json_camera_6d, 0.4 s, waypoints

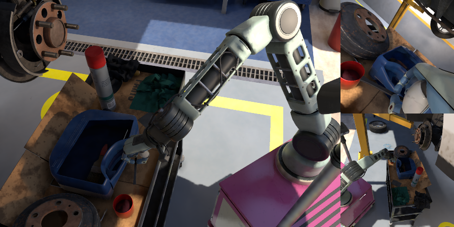R -108 151 902, -6 68 73, -100 -9 1, 0, tips 14 29 91, 16 45 92, 5 38 54, -8 35 48, -18 34 44. Camera 1705, -1 -63 -78
{"arm": {"position": [-0.108, 0.151, 0.902], "rotation": [-0.070, 0.724, -0.686, -0.996, -0.090, 0.007], "gripper": 0.000, "thumb": [0.014, 0.029, 0.091], "index": [0.016, 0.045, 0.092], "middle": [0.005, 0.038, 0.054], "ring": [-0.008, 0.035, 0.048], "little": [-0.018, 0.034, 0.044]}}

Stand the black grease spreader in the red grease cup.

{"arm": {"position": [-0.124, 0.159, 0.860], "rotation": [0.176, 0.900, -0.398, -0.967, 0.083, -0.239], "gripper": 0.001, "thumb": [0.015, 0.033, 0.088], "index": [0.017, 0.040, 0.090], "middle": [0.005, 0.038, 0.054], "ring": [-0.008, 0.035, 0.049], "little": [-0.018, 0.034, 0.044]}}
